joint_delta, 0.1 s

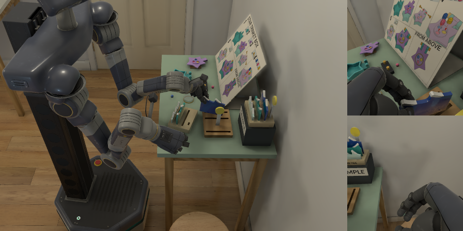R joints 2 28 19 127 23 -115 22, 440 -197 192, 13 52 -84, 96 -27 -2, 13, tips 15 33 125, 23 61 125, 7 61 125, -10 40 66, -22 39 60. L joints -40 34 11 93 -55 -108 100, 523 110 115, 48 -4 -88, -8 -100 0, 2, tips 15 -38 124, 24 -54 125, 6 -55 125, -10 -40 59, -21 -40 53. Torso joints 540. Base. Camera 513 -965 1103, -8 70 -71, 99 13 1

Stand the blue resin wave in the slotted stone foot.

R500501500499499500500501t500500500i500500500r500499499l500500500 L510463498585541515397498t502479492i497510495m500509496r500499499l500499498
